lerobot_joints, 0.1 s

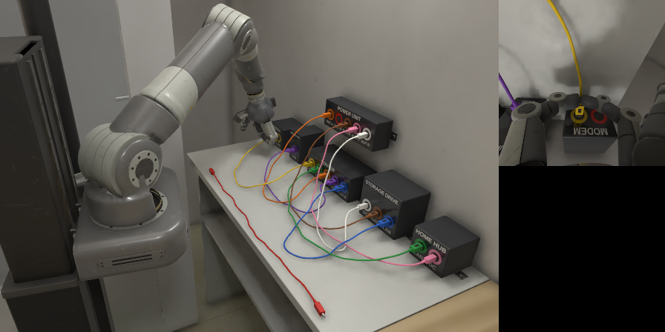R joints -40 57 26 71 -56 57 -39, 523 580 41, 25 9 -97, -22 97 3, 0, tips 0 -14 158, 30 126 156, 0 8 160, -30 126 156. Torso joints 703. Camera 123 -699 648, 22 85 -47, 97 -25 0
{"j1.pos": -39.6, "j2.pos": 57.2, "j3.pos": 26.1, "j4.pos": 70.9, "j5.pos": -56.4, "j6.pos": 56.7, "j7.pos": -39.2, "grip.pos": 0, "thumb_x.pos": 0.0, "thumb_y.pos": -14.1, "thumb_z.pos": 157.9, "index_x.pos": 30.3, "index_y.pos": 126.1, "index_z.pos": 155.5, "middle_x.pos": 0.0, "middle_y.pos": 8.2, "middle_z.pos": 160.4, "ring_x.pos": -30.3, "ring_y.pos": 126.1, "ring_z.pos": 155.7, "t1.pos": 703.2}

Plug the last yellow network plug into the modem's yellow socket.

{"j1.pos": -39.6, "j2.pos": 57.7, "j3.pos": 26.1, "j4.pos": 69.8, "j5.pos": -56.4, "j6.pos": 57.1, "j7.pos": -40.0, "grip.pos": 0, "thumb_x.pos": 0.0, "thumb_y.pos": -12.1, "thumb_z.pos": 156.7, "index_x.pos": 30.3, "index_y.pos": 126.0, "index_z.pos": 155.5, "middle_x.pos": 0.0, "middle_y.pos": 3.6, "middle_z.pos": 157.5, "ring_x.pos": -30.3, "ring_y.pos": 126.1, "ring_z.pos": 155.8, "t1.pos": 703.2}
